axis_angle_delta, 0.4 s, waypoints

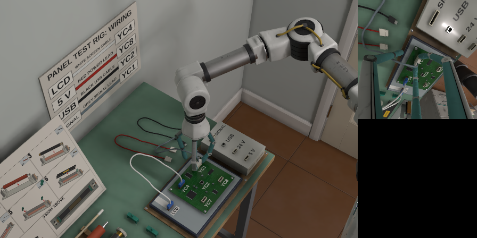R 520 -138 51, -12 7 -99, -97 19 13, 43, tips 0 -51 199, 16 0 199, -17 2 200. Base. Camera 142 731 1437, 29 -56 -78, -89 -46 0

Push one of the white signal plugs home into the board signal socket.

position: 0.0 -0.1 -0.5; rotation: -0.88 0.35 0.33 0.1; gripper: 2.8; thumb: 0.0 -0.1 0.0; index: -2.6 -0.2 -0.8; middle: 2.6 -0.3 -0.8
base: 0.0 0.0 0.0
